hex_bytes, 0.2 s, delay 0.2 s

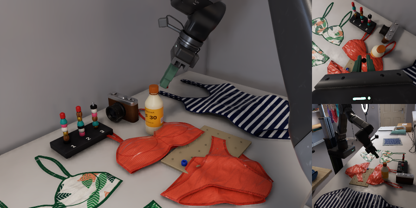R 21 319 782, -49 87 1, 3 1 100, 14. Base. Camera 526, -1 45 90, 100 1 0

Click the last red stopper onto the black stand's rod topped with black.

9B585D99E7D680B83EFFF800800800
